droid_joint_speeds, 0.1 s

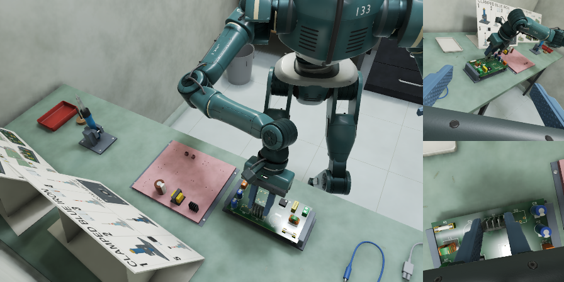R joints 70 28 -70 89 -130 94 73, 571 -153 868, 34 -14 -93, -35 -94 2, 31. L joints 18 28 20 118 -82 91 -30, 424 218 1039, 37 -90 -24, -91 -40 10, 110. Torso joints 336. Base. Camera 970 -136 1562, -64 -19 -74, -20 98 -8

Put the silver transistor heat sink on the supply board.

[-0.03, -0.03, -0.02, -0.02, -0.03, -0.03, 0.01, 1.00, 0.00, 0.00, 0.00, 0.00, 0.00, 0.00, 0.00, 0.00, 0.000, 0.000, 0.000, 0.00]
